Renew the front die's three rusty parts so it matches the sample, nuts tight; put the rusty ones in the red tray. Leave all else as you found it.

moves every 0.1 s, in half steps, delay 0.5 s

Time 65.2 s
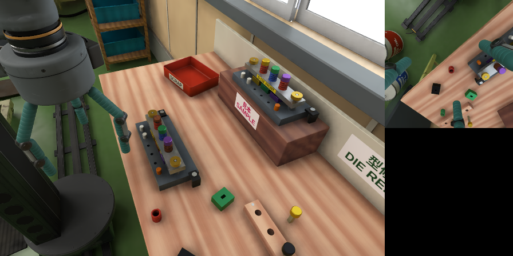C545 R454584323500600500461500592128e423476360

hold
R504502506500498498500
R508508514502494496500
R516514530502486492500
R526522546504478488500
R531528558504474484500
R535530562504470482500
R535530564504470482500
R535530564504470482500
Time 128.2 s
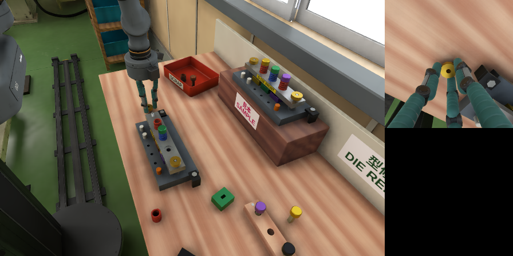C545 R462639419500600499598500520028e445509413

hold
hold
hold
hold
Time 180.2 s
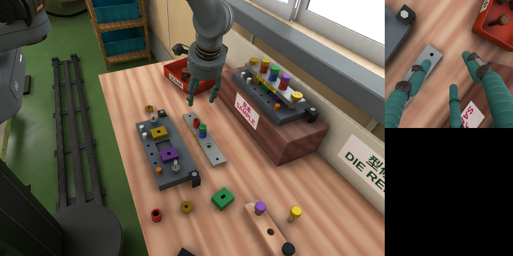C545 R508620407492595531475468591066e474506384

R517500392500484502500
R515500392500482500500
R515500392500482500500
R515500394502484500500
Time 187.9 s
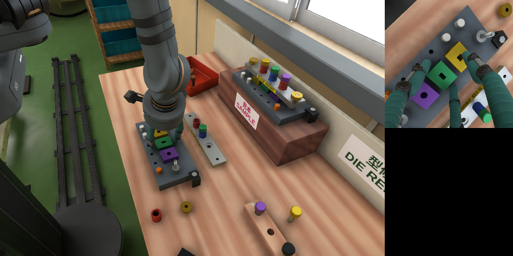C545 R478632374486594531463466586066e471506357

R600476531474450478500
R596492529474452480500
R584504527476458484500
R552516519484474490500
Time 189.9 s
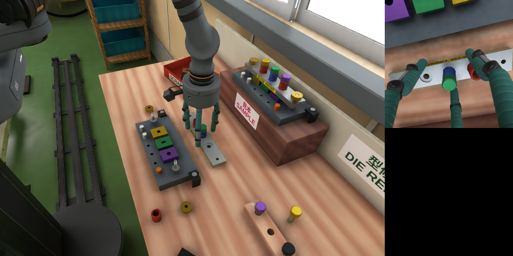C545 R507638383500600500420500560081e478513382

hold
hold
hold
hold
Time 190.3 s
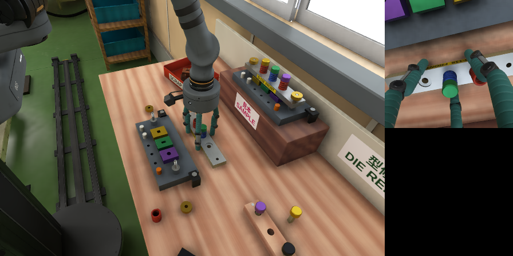C545 R507640383500600500420500560073e479514382

hold
R498490500
R498478498
R490458496
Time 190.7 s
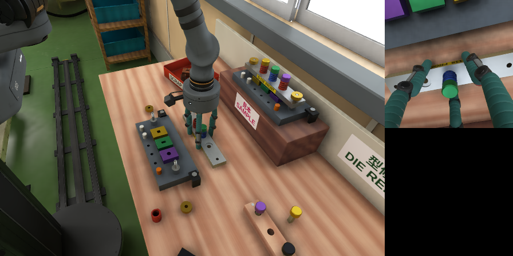C545 R507640383500600500420500560063e479515382

R482442490
R464432484
R454438480
R450450479
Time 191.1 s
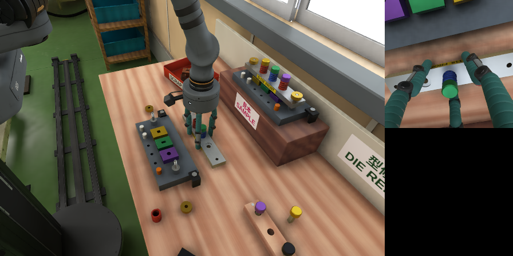C545 R507640383499600500420500560063e479514382

R448458477
R448458477e462464488
R444458475e460462486
R442460475e464464484
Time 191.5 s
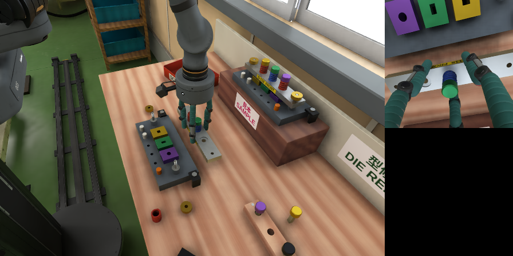C545 R500628380500600500420500560063e472502380

R444464475e464466484
R452478477500500502500e472480486
R460490482e482494488
R476502490
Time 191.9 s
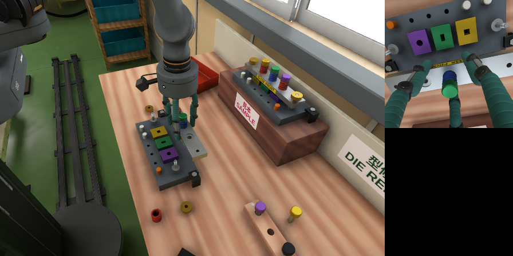C545 R489621375500600500420500560063e464493377

R490504498
R498502500
hold
hold
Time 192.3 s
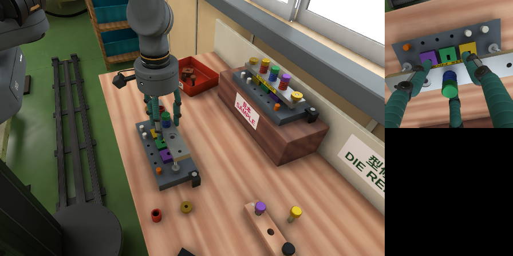C545 R480617371499600500420499560063e459488374

hold
hold
hold
hold
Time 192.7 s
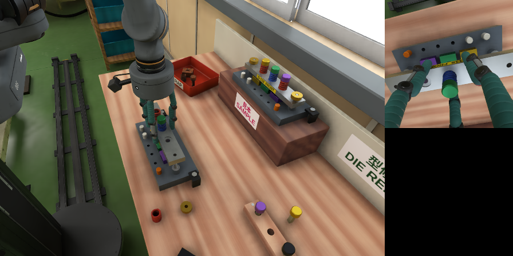C545 R478619370499600500420499560063e459489373

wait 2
R498496500
R496500500
R496500500
R498500500
R500500500
R500500500
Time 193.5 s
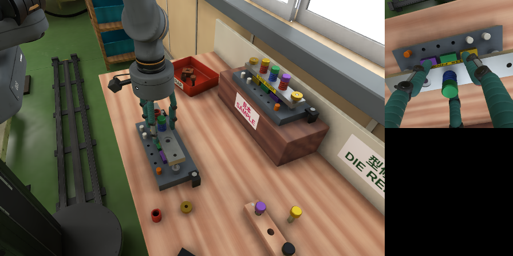C545 R478619370499600500420499560063e459490373

R498498500
hold
hold
hold
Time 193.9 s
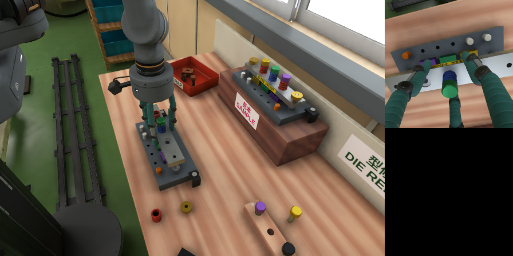C545 R477621370499600500420499560063e460491373

hold
R498498500
R498506500
R498510500
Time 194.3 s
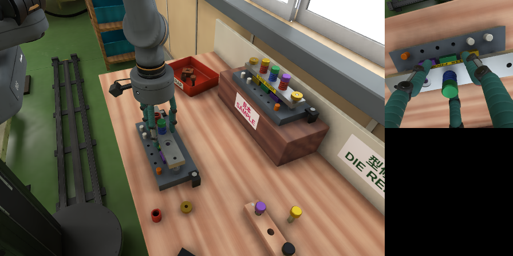C545 R477622370499600500420499560063e461492373

R498508498
hold
R498500500
R498500500500500500500
hold
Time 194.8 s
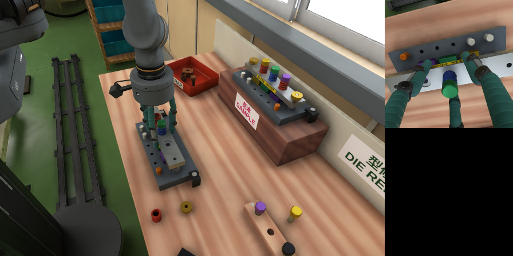C545 R477624370499600500420499560063e462493373

hold
R500500502500496502500
R500498504500494502500
R498498504500500500500
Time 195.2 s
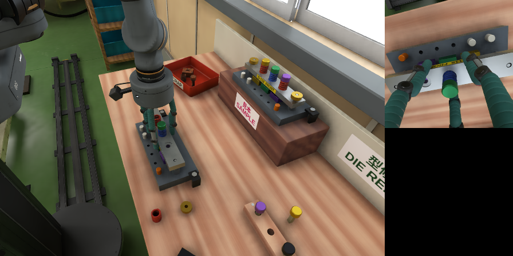C545 R477625370500600500420500560063e463494372

R492496500500508498500
R494494496498500498500
R496490492500494502500
R500490494500500502500
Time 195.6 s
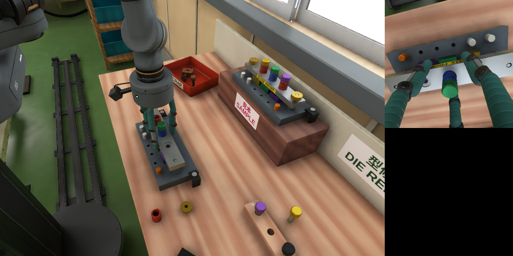C545 R477625370499600500420499559063e463494372

R504490498500506500500
R502492500
R498494500500500498500
hold
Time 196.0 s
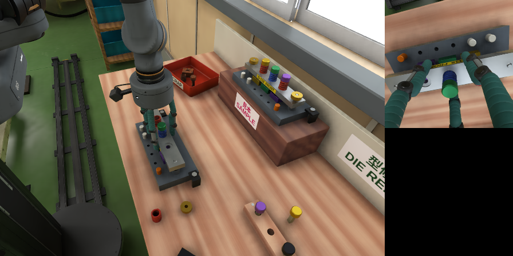C545 R477626370500600500420500560063e463494372

hold
hold
R498498500
R498504500
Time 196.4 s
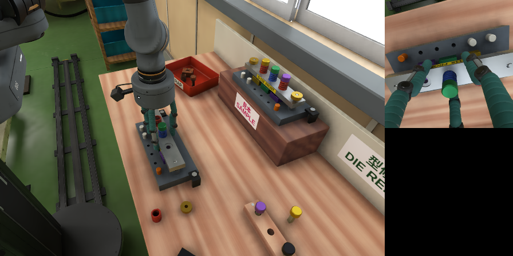C545 R478626370499600500420499560063e463495372

R498506500
R498504500
R498500500
hold
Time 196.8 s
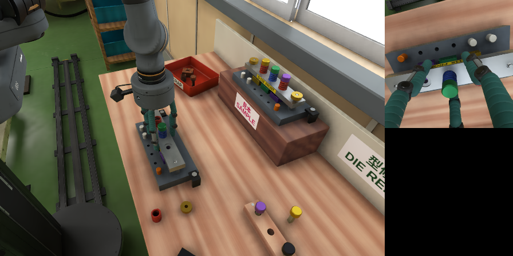C545 R477626370499600500420500560063e463495372

hold
R498502500500500500517
R498500500
hold
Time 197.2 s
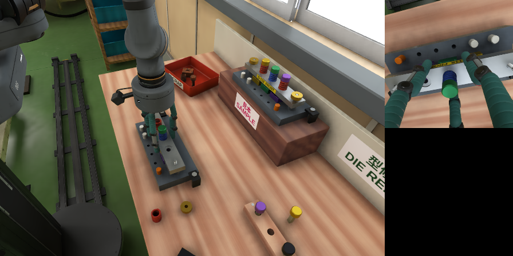C545 R477629370500600500420500560063e465497372

hold
hold
hold
hold
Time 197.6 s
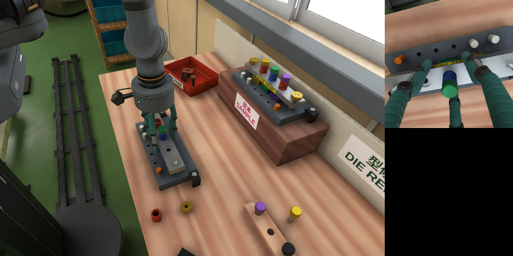C545 R477629370500600500420500560064e465497372

hold
R500484500
R500464500
R500444500
R498432500500500502464
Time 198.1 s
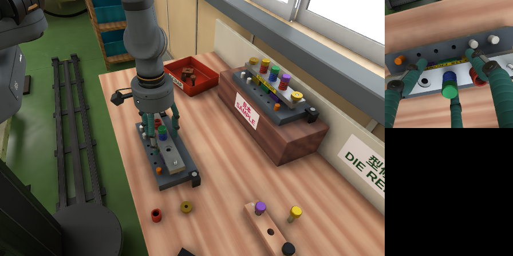C545 R477629370500600500420500560080e465497372

R498422504500496502500
R494422516500486500500
R483448550502458500500
R471480584500430500500
